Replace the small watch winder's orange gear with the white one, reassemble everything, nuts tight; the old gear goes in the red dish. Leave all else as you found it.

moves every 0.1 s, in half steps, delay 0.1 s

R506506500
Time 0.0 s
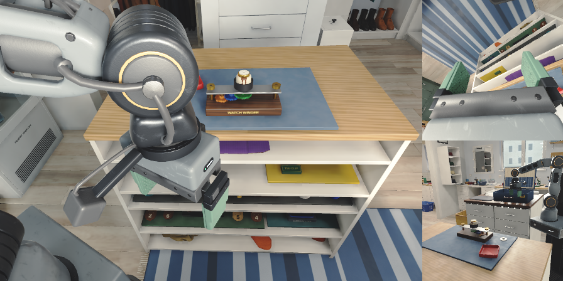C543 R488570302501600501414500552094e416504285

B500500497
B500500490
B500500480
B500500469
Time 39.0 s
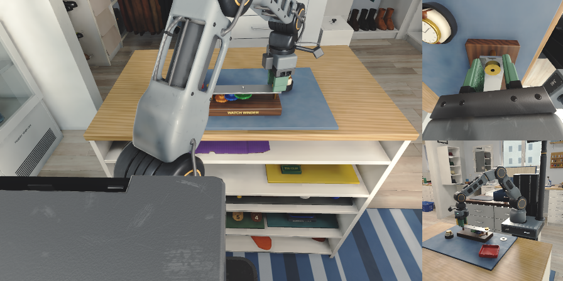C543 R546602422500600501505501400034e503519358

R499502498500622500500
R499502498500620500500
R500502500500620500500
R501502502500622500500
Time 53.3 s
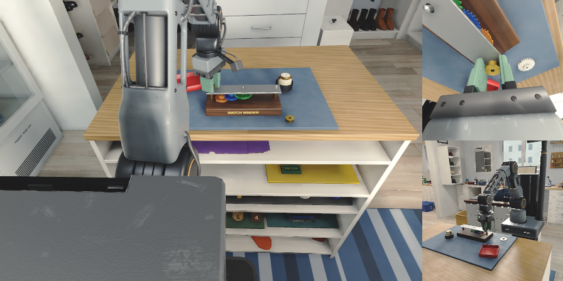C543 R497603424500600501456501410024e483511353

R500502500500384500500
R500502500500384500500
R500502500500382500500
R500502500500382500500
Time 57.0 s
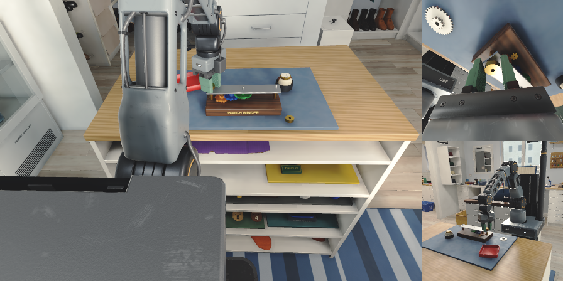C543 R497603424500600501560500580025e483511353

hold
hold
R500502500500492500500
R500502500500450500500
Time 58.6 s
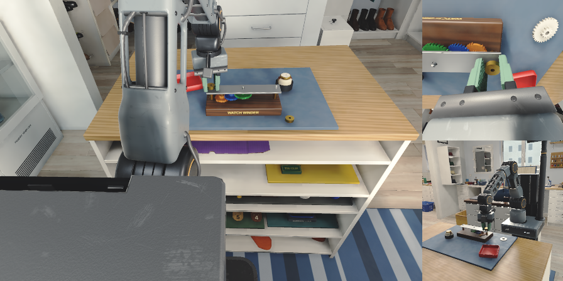C543 R497603424500600501403500474024e483511353

R500502500500378500500
R500502500500378500500
R500502500500378500500
R500502500500378500500
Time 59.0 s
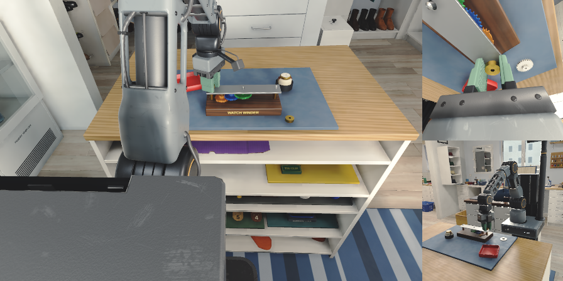C543 R497603424500600501460501408024e483511353

R500502500500378500500
R500502500500378500500
R500502500500378500500
R500502500500378500500
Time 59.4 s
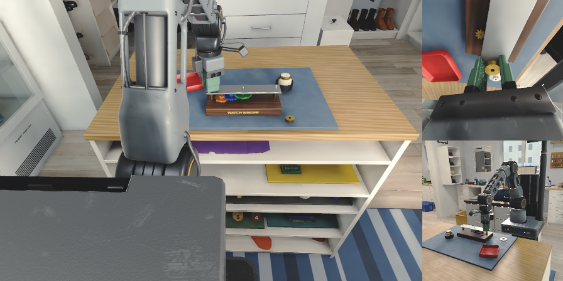C543 R497602424500600501547501411024e483511353

R500502500500386500510
R500502500500428500500
R500502500500472500500
hold
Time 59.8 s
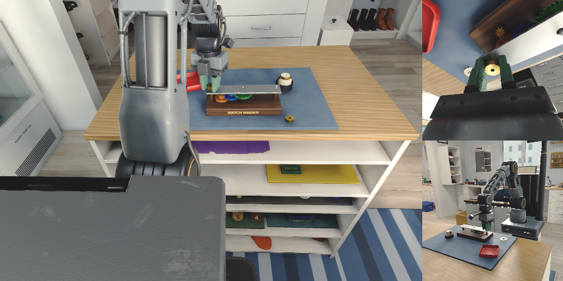C543 R497602424500600501591501458025e483511353

hold
hold
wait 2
R500502500500550500500
R500502500500600500500
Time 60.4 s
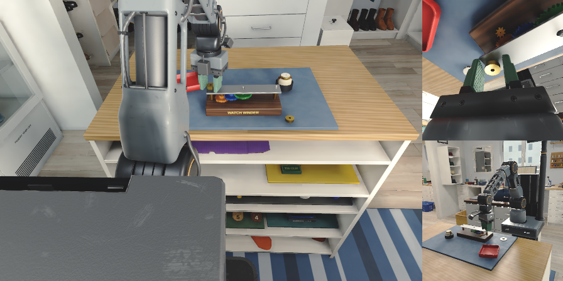C543 R497602424500600501591501459034e483511353

R500502500500620500500
R500502500500622500500
R500502500500622500500
R500502500500622500500
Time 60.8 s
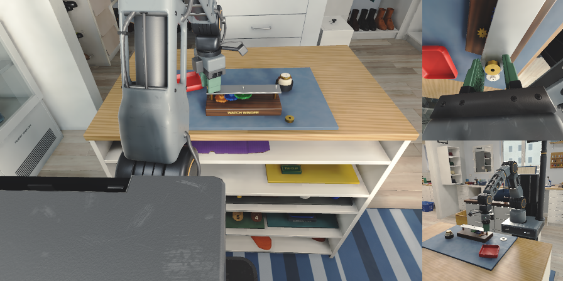C543 R497602424500600501534501406034e483511353

R500502500500622500500
R500502500500622500500
R500502500500622500500
R500502500500622500500
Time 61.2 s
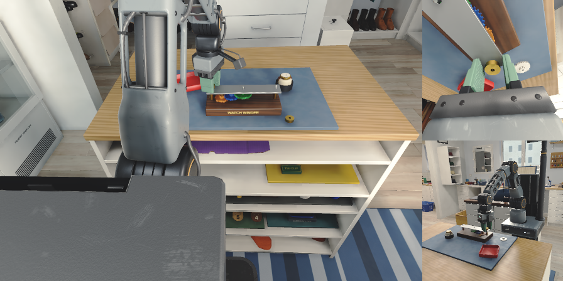C543 R497602424500600501448501415034e483511353

R500504500500622500500
R500504500500622500500
R500502500500622500500
R500502500500622500500
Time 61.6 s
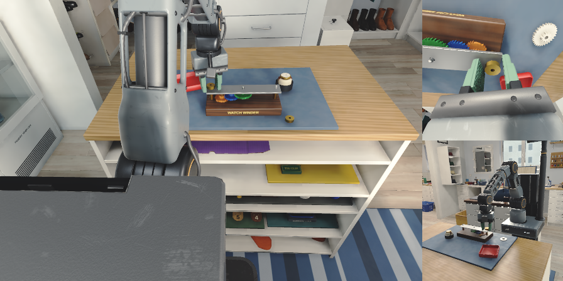C543 R497603424500600501400500499034e483511353

R500502500500622500500
R500502500500620500500
R500502500500622500500
R500502500500622500500
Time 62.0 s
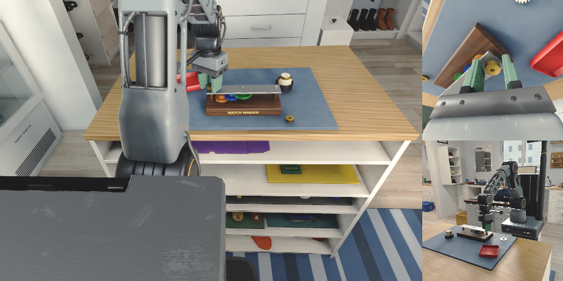C543 R497602424500600501428500570034e483511353

R500502500500622500500
R500502500500622500500
R500502500502622499500
R500502500502614499480
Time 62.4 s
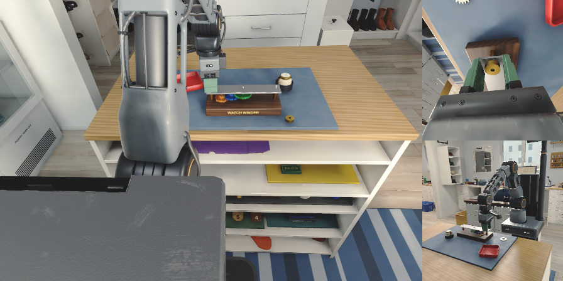C543 R497602424500600500510500600034e483511353

R500502500500572500500
hold
R500502500500504500500
hold
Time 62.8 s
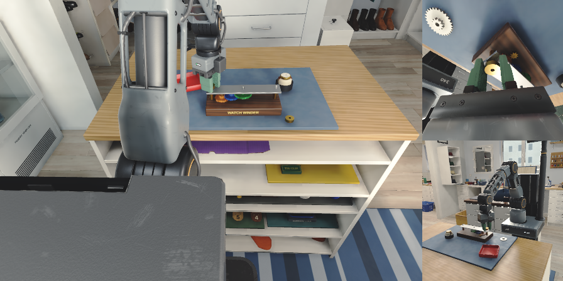C543 R497602424500600500560500580024e483511353

hold
R500502500500492500500
R500502500500450500500
R500502500500404500500
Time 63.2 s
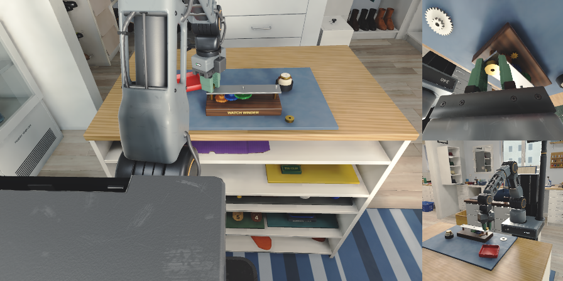C543 R497602424500600500559500581023e483511353

R500502500500382500500
R500502500500378500500
R500502500500378500500
R500502500500378500500
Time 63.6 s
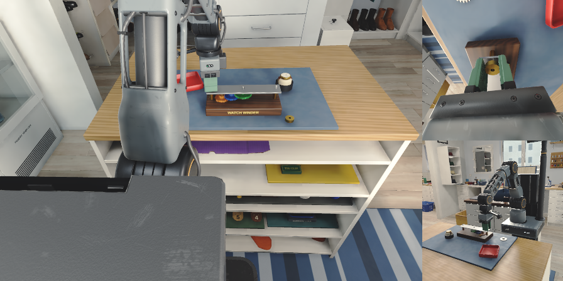C543 R497602424500600501484499599023e483511353

R500502500500378500500
R500502500500378500500
R500502500500378500500
R500502500500378500500
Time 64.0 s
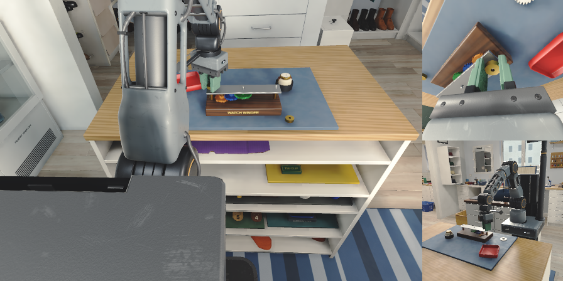C543 R497602424500600501413499549023e483511353

R500502500500378500500
R500502500500378500500
R500502500500378500500
R500502500500378500500
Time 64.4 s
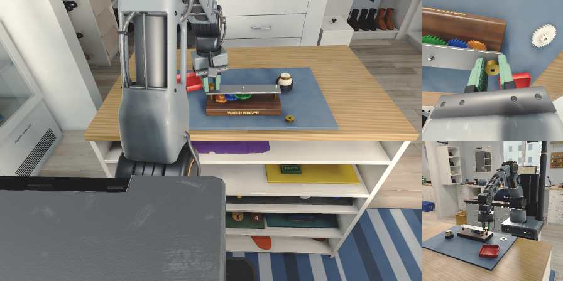C543 R497602424500600501407500463023e483511353

R500502500500378500500
R500502500500378500500
R500502500500378500500
R500502500500378500500
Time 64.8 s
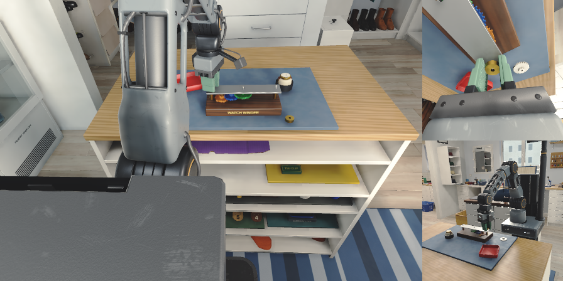C543 R497602424499600501471501404023e483511353

R500502500500378500500
R500502500500378500500
R500502500500378500500
R500502500500386500511
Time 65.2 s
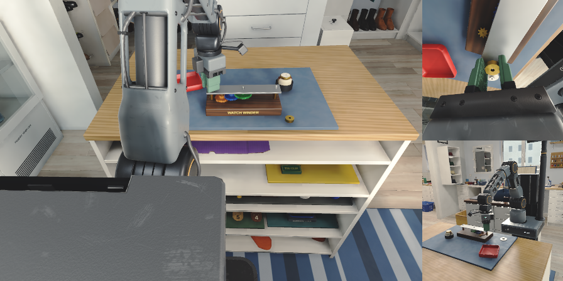C543 R497602424499600501556501417023e483511353

R500502500500428500500
R500502500500472500500
hold
hold
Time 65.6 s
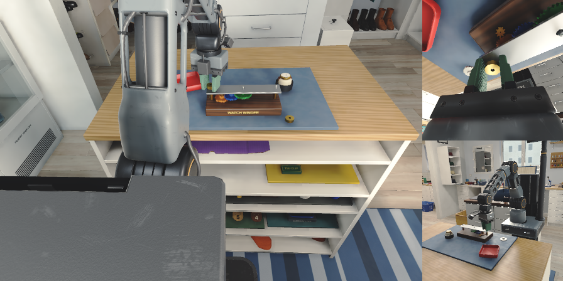C543 R497602424499600500591501459029e483511353

hold
hold
hold
R500504500500550500500
R500504500500600500500
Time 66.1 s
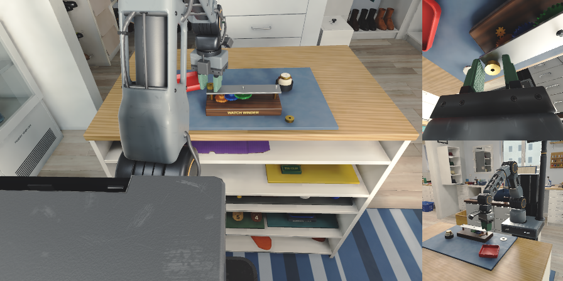C543 R497602424499600500590501456034e483511353

R500502500500622500500
R500502500500622500500
R500502500500622500500
R500502500500622500500
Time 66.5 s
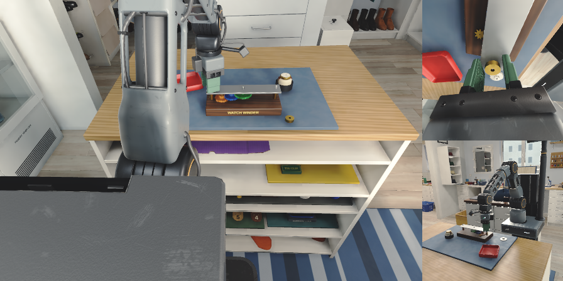C543 R497602424499600501523501403034e483511353

R500502500499622498500
R500502500500622500500
R500502500500622500500
R500502500500622500500
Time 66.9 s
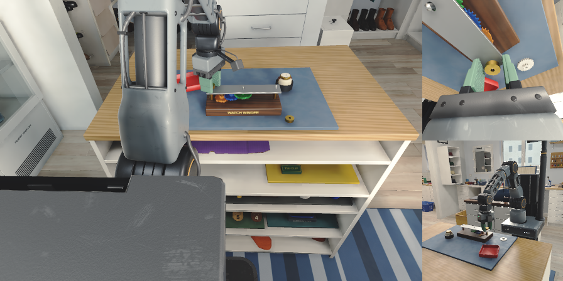C543 R497602424500600501438501421034e483511353

R500502500500622500500
R500502500500622500500
R500502500500622500500
R500502500500622500500
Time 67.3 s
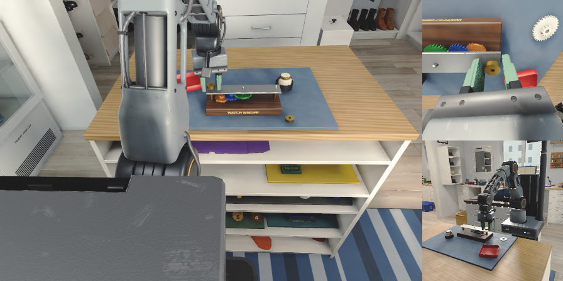C543 R497602424500600501400500499034e483511353

R500502500500622500500
R500502500500622500500
R500502500500622500500
R500502500500622500500
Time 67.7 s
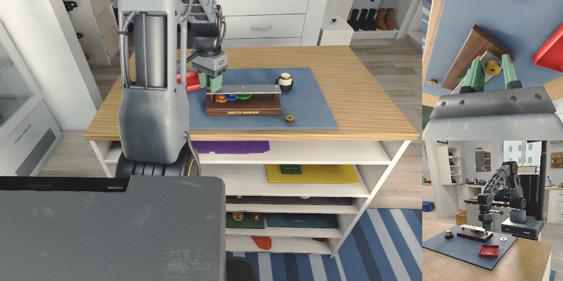C543 R497602424500600501437500578034e483511353

R500502500500622500500
R500504500500620500500
R500504500500622500500
R500502500502614499480
